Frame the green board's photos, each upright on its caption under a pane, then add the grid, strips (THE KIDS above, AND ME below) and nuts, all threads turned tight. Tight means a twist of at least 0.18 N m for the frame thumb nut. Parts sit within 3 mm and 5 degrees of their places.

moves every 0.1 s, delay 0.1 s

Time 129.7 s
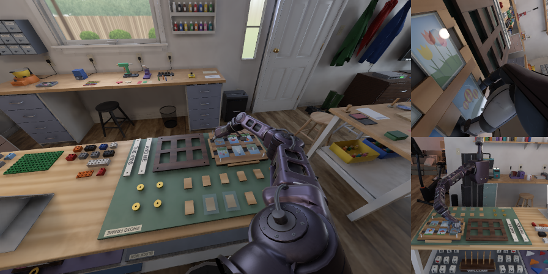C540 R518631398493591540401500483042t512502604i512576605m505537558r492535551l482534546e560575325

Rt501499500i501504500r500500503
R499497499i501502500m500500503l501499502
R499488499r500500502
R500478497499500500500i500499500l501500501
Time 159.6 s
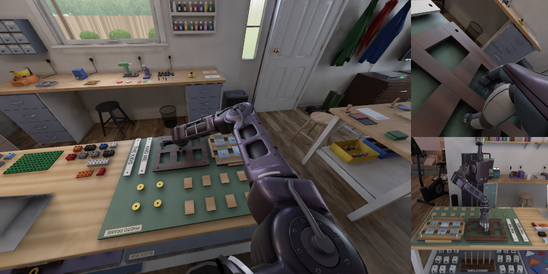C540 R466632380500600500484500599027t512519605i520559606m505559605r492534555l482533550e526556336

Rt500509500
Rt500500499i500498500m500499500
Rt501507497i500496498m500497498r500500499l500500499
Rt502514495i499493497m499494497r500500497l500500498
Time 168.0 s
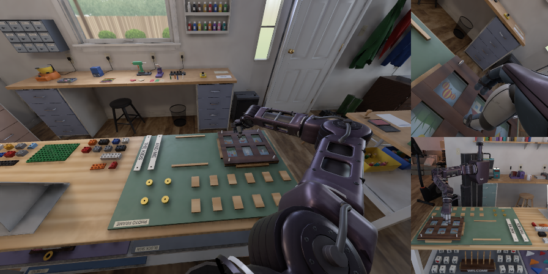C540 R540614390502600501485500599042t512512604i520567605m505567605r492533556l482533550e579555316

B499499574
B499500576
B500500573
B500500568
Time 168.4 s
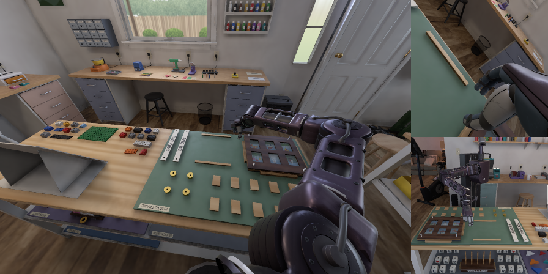C540 R540614390502600500485500599042t512512604i520567605m505567605r492533556l482533550e579554316

B500499560
B500500547
B500500534
B500500519
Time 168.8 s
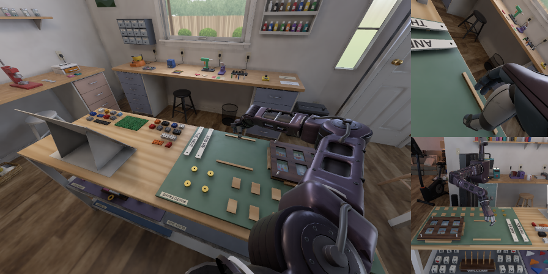C540 R540614390502600500485500599042t512512604i520567605m505567605r492533556l482533550e582554314

hold
hold
hold
hold
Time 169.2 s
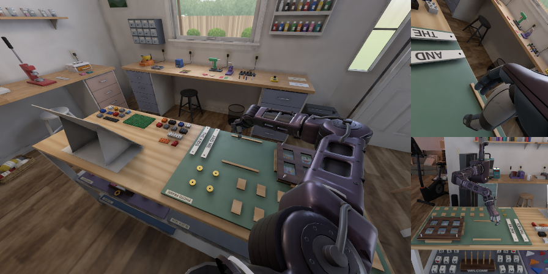C540 R540614390502600500485500599042t512512604i520567605m505567605r492533556l482533550e582555314

hold
R493499500500494500500t500499500i500501500
R485500501500487500500
R474502503500478500500
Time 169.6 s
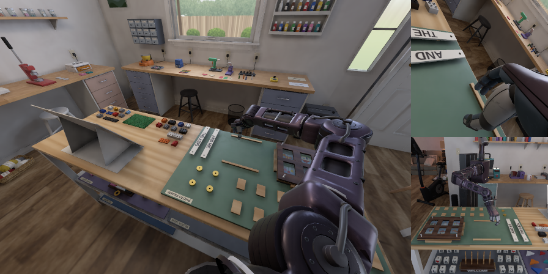C540 R539614391502600500480500598043t512512604i520567605m505567605r492533556l482533550e581554315

R467505504500471501500
R462509504500467501500
R461511504500466501500
R461512505500465500500
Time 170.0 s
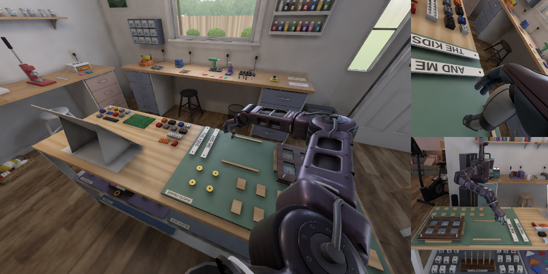C540 R526617392501600501444500583043t512511604i520568605m505567605r492533556l482533550e574554321

R462511505500465500500
R463511504499467501500
R465511503499469501500
R474512502500477501500
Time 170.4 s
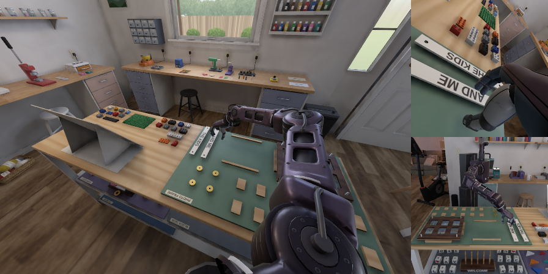C540 R512621394500600500413501550043t512511604i520568605m505567605r492533556l482533550e559558329

R485511500501486500500
R494507499501494500500
R498502498500498500500
hold
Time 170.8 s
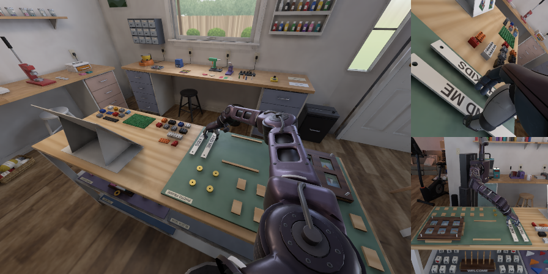C540 R506625395500600500406500534043t512511604i520568605m505567605r492533556l482533550e553561331

hold
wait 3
R501498499
hold
hold
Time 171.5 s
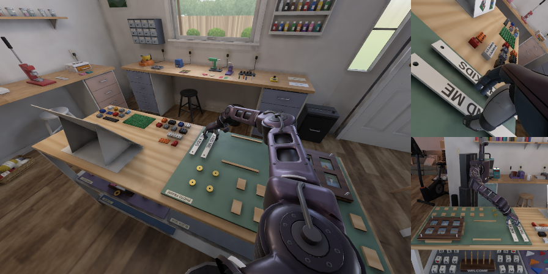C540 R506625395500600500406500534043t512511604i520568605m505567605r492533556l482533550e553561331

hold
R500504501
R500510502500501500500
R500516502
R500517500
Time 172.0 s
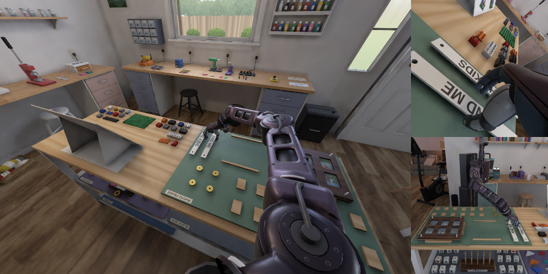C540 R507628396500600500406500534043t512511604i520568605m505567605r492533556l482533550e551563332

R500511499
hold
hold
hold
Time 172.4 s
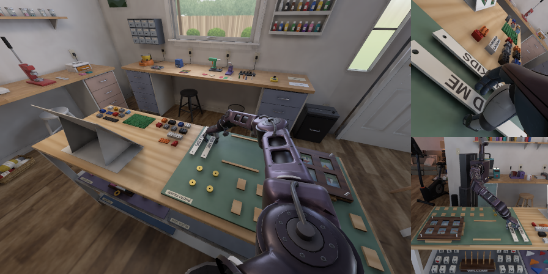C540 R507632396500600500406500534043t512511604i520568605m505567605r492533556l482533550e550565332

Rt500512500i500488500m500488500
hold
Rt500512500i500488500m500488500
Rt500507500
Rt501503499i500499500m500498499
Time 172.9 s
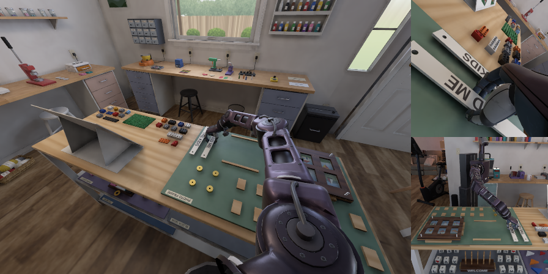C540 R507632396500600500406500535025t512520605i520557606m506557606r492533556l482533550e550565332

Rt501508498i499498499m500497498r500500498l500500498
Rt501511496i499496498m499496497l501500498
Rt501510497r500500497
R499494498t501512497i499493498m500493498l501501498
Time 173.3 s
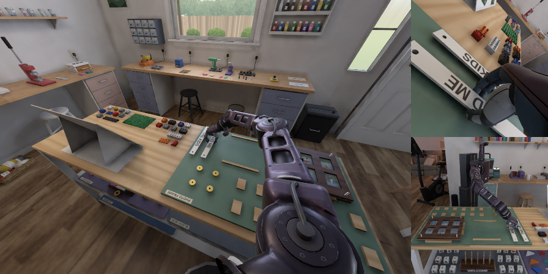C540 R507632396500600500406500535024t513521604i520557605m505557605r492533554l482533549e550565331

R499483498t501511498r500500498l501500498e505488500
R503474498501501500500i500494499r500500498l500500498
R508470498501503500500r500500498l500500498
R521472496500508500500
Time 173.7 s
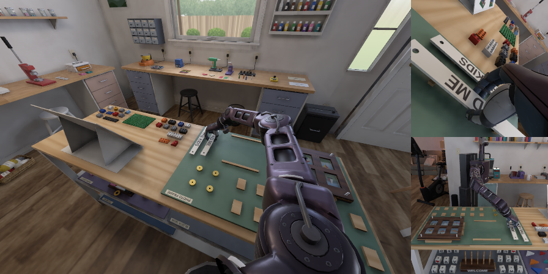C540 R507625396500600500406500535024t513520604i520556605m506556605r492533552l482533546e555559331

R538475493499514500500r500500498l500500498
R552481491500518500500
R557490490500520500500
R558497490500521500500m499494498r500501498l500501499
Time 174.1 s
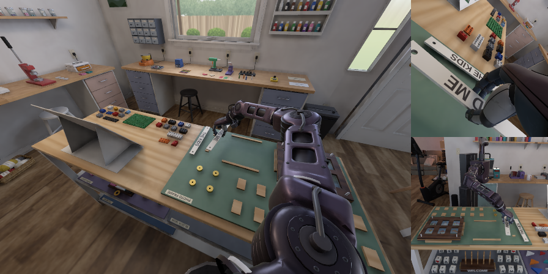C540 R523616394500600500415500553024t513520604i520556605m506556605r492533549l482533544e571555323

R558499490500522500500
R558499490500522500500
R558499490500521500500
R557499491500521500500
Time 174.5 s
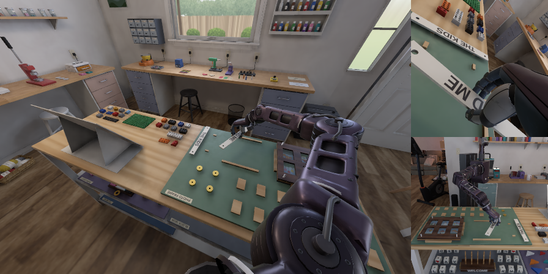C540 R546616390500600500434500576024t513520604i520556605m505556605r492534548l482534544e584555312

R558499491500521500500
R558500490499521500500
R557500490500521500500e514503479
R558499491500522499500
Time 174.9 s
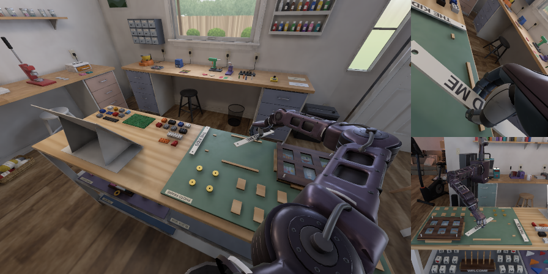C540 R569616387499600500459500591024t513520604i520556605m505556605r492534548l482534544e591555302

R557499491500521499500
R558499491500521499500
R557499491500521500500
R557499491500521500500
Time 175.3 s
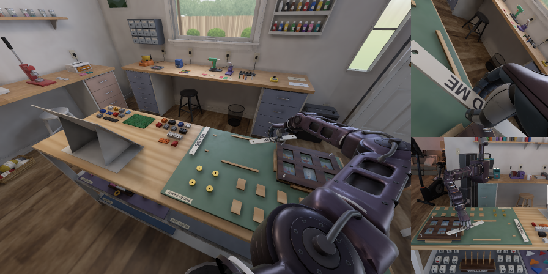C540 R593616384500600500487500599024t513520604i520556605m505556605r492534548l482534544e595555296

R557500490500522500500
R557500491500522499500
R557499491500521499500
R551499492500519499500
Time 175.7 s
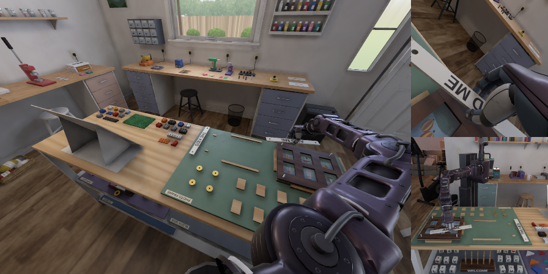C540 R616616381499600500517500599024t513520604i520556605m505556605r492534548l482534544e595556296

R539499494500515499500
R524499496500510499500
R510499498
hold
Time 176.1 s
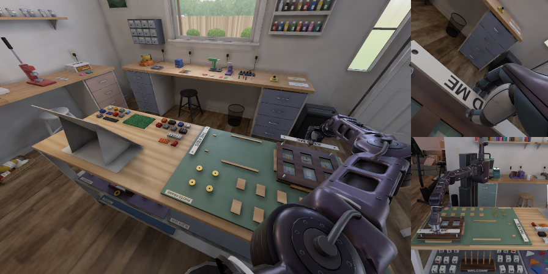C540 R631616379499600500534500594024t513520604i520556605m505556605r492534548l482534544e593557299

hold
hold
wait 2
R496498499t500512497r500501499l500501499
R495498499
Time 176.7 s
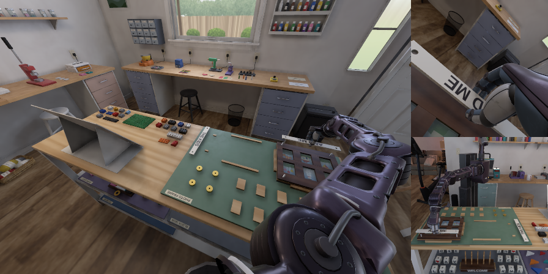C540 R631617379500600500535500594024t513520604i520556605m505556605r492534548l482534544e593557300

hold
hold
hold
R497506496
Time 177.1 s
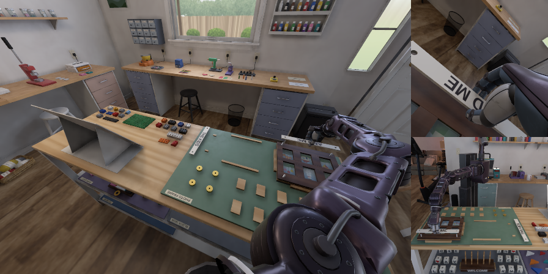C540 R630616379500600500534500594024t512520604i520556605m505556605r492535547l481535543e593557299

R496513493
R496515494
R497512497
R497507499
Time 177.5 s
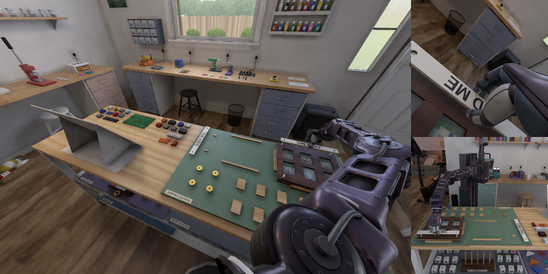C540 R630621378500600500535500594024t512520604i520556605m505556605r492535547l482535543e593558299

R498504499
R498503499
R498503499
hold
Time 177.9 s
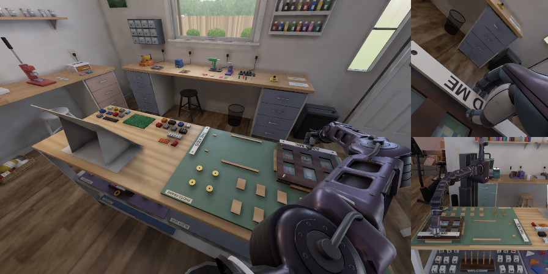C540 R630624378500600500535500594024t512520604i520556605m505556605r492535547l481535543e593559299

hold
hold
R498501498
R498503499
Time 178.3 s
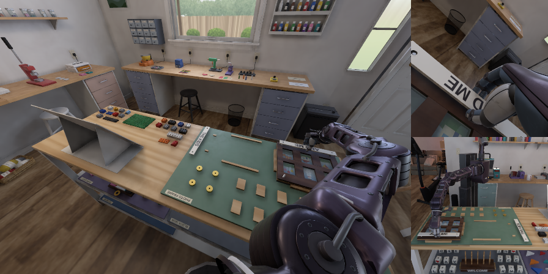C540 R630624378500600500534500594024t512520604i520556605m505556605r492535547l481535543e593559300

R498505499
R497504499
hold
hold
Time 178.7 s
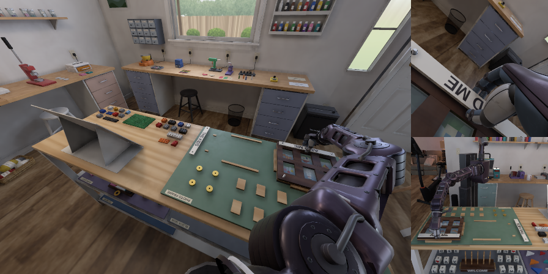C540 R630626378500600500534500594024t512520604i520556605m505556605r492535547l481535543e592560300

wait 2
R498499499t501509498i499495499m500496499r500501500
Rt500503500i500498500m500498500
Rt500499500i500501500m500501500r500499500
Rt500497500i500503500m500503500r500499500
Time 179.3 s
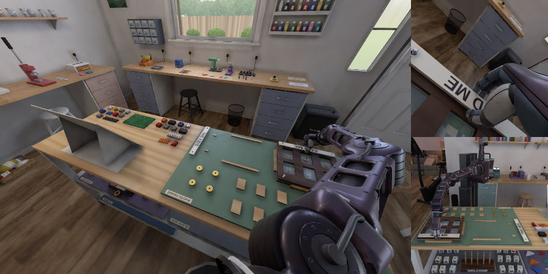C540 R630626378500600500534500594025t512519605i520557605m505556606r492536547l482535543e592560301

Rt500496500i500506500m500506500
Rt500491500i500510500m500510500r500500503l500499503
Rt501490500i500507500m500508500r500499503
Rr500499506l501498505
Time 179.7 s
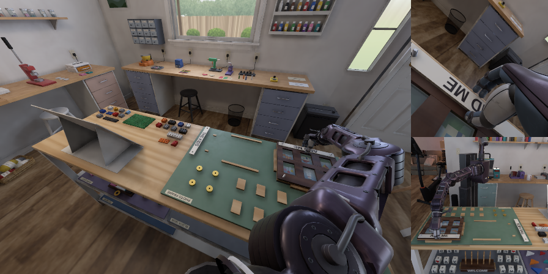C540 R630627378500600500534500594038t512513605i520565606m505565606r492535549l481535544e592560301

Rt501499500m500501500l500499502
Rt500502500
R498497498t500503500r500500502l500500501
R498491498r500500502l501499503
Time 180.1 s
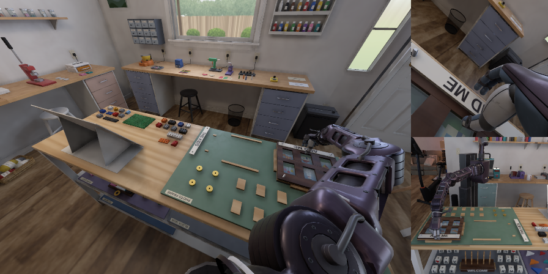C540 R630627378500600500534500594044t513510605i520566605m505567606r492534553l481533547e592560300

R498483498
R498478499
R497477499
R498477499
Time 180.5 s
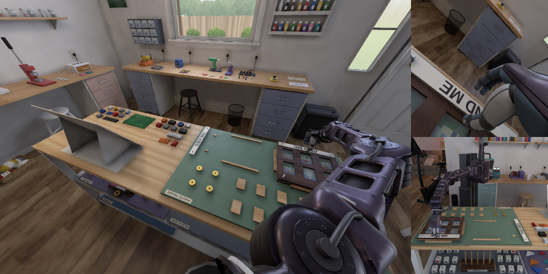C540 R630620378500600500535500594043t513511605i520566605m505567606r492534555l482532550e594557298

R498479499
R498486499
hold
hold
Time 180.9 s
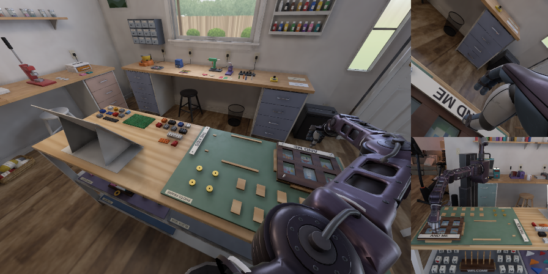C540 R630614378500600500535500594043t513511605i520566605m505567606r492534555l482532550e595555296

hold
hold
B501501499
B506505490
B517513473
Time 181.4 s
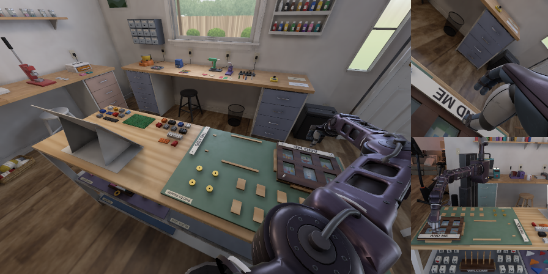C540 R629614378500600500534500594043t513511605i520566605m505567606r492534555l482532550e595555296

B529521455
B538526442
B540528438
B538527441
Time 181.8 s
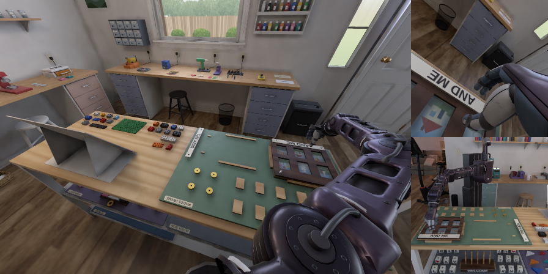C540 R629614378500600500534500594043t513511605i520566605m505567606r492534555l482532550e594555295

B531523452
B521515468
hold
hold
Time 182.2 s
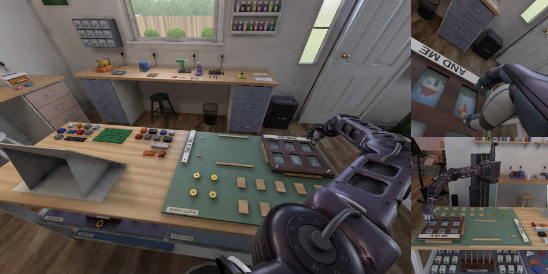C540 R630613378500600500535500594043t513511605i520566605m505567606r492534555l482532550e596555296

hold
hold
hold
hold
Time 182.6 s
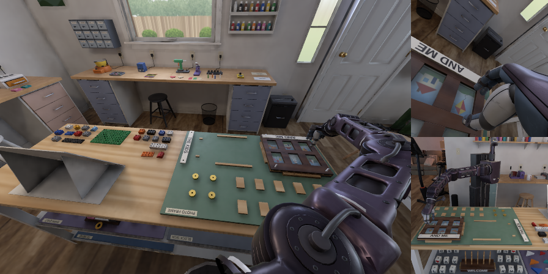C540 R629614378500600500534500594043t513511605i520566605m505567606r492534555l482532550e595555296

hold
hold
hold
hold
